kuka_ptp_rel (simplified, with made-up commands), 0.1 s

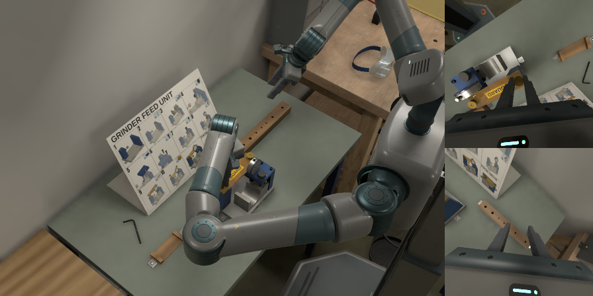R joints 126 45 -122 133 -100 65 63, 543 -206 188, 39 3 -92, 39 -91 14, 49. L joints 85 45 -80 120 -90 97 -135, 520 202 120, -1 0 -100, 50 87 -1, 24. Torso joints 725. Camera 72 1131 1487, 28 -59 -76, -88 -48 4

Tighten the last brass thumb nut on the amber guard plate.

L: GRIP(0.2)
